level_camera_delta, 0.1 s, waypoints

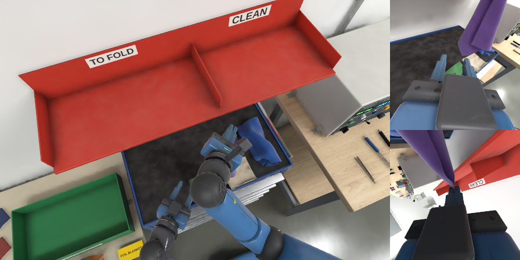R 90 600 291, 33 44 83, -83 -28 48, 2. L -45 797 172, 38 31 87, 92 0 -40, 40. Base. Camera 991, -2 90 44, 100 2 0

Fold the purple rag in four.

R493501499501478501498 L500501491501501500500 B501500500
